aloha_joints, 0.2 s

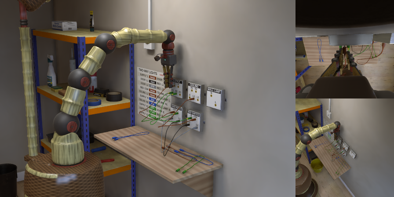R joints 18 22 10 62 0 83 3, 669 -204 379, 4 -2 -100, -35 -94 0, 10. Torso joints 199. Base. Camera -1266 -1382 854, 80 55 -24, 57 -82 0
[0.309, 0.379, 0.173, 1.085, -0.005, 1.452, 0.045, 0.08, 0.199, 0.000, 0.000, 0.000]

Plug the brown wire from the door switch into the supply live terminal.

[0.309, 0.388, 0.170, 1.074, -0.005, 1.456, 0.045, 0.00, 0.199, 0.000, 0.000, 0.000]
